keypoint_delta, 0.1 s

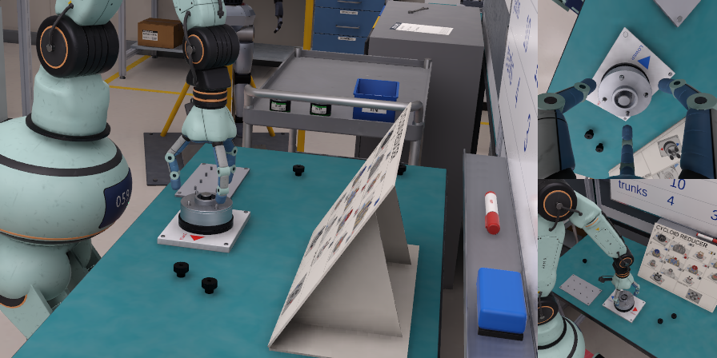R -83 569 1508, 0 100 0, 100 0 -7, 97, tips 0 -57 147, 49 28 147, -49 28 147. Base. Camera 656, 2 34 94, 100 -5 0

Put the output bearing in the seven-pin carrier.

R509489532522499499476499502t500512500i490494500m510494500 B500500500
